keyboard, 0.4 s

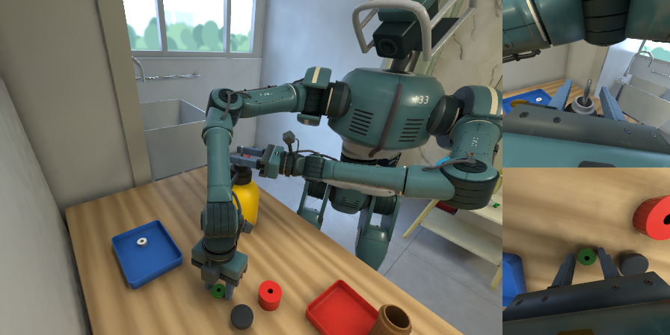R -37 514 332, -1 100 0, 90 1 -43, 43. L -15 297 588, -97 0 25, 25 0 97, 52. Base. Camera 534, 4 50 87, 100 -7 0

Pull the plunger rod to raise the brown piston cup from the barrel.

R> r81 w3 q2 x8
